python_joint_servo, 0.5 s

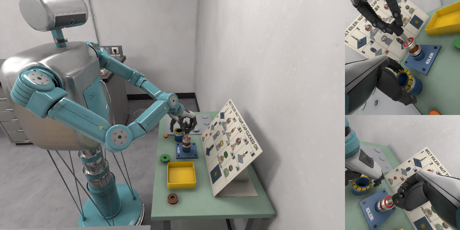R joints 51 8 -55 80 24 -71 30, 548 0 980, 0 0 -100, 92 39 0, 17, tips 15 30 124, 22 62 126, 4 61 125. L joints 47 29 -71 86 28 -51 39, 511 107 877, 0 0 -100, -92 39 0, 78, tips 15 0 125, 21 -93 126, 4 -94 125. Torso joints 423. Base. Camera 482 -778 1552, -1 85 -53, 100 -1 -3
right.servo_j([0.883, 0.143, -0.951, 1.396, 0.425, -1.238, 0.529])
right.gripper.move(0.017)
right.move_thumb(0.015, 0.030, 0.124)
right.move_index(0.022, 0.062, 0.126)
right.move_middle(0.004, 0.061, 0.125)
left.servo_j([0.818, 0.511, -1.233, 1.500, 0.497, -0.885, 0.684])
left.gripper.move(0.078)
left.move_thumb(0.015, 0.000, 0.125)
left.move_index(0.021, -0.093, 0.126)
left.move_middle(0.004, -0.094, 0.125)
torso.move(0.423)
base.move(0.000, 0.000, 0.000)

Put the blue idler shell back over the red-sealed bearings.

right.servo_j([0.836, 0.130, -0.969, 1.316, 0.387, -1.136, 0.521])
right.gripper.move(0.003)
right.move_thumb(0.017, 0.047, 0.119)
right.move_index(0.021, 0.050, 0.121)
right.move_middle(0.004, 0.056, 0.123)
left.servo_j([0.801, 0.496, -1.236, 1.459, 0.480, -0.850, 0.680])
left.move_index(0.021, -0.092, 0.126)
